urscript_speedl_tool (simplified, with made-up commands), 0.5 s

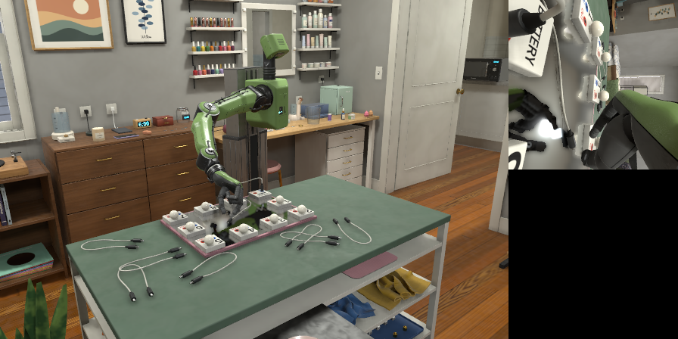R -93 521 1240, -11 65 -75, 99 -2 -16, 10, tips 15 29 124, 15 65 125, 7 44 74, -10 40 66. Base. Camera 1415, -1 29 96, 100 2 0

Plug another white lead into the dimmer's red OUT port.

speedl(in_tool([0.049, -0.001, 0.035, 0.15, -0.17, 0.13]), a=5)
rq_move(248)
set_thumb([-0.001, 0.005, -0.001])
set_index([-0.001, -0.007, -0.001])
set_middle([-0.001, 0.000, -0.001])
set_ring([0.000, -0.001, -0.003])
set_base([0.000, 0.000, 0.000])
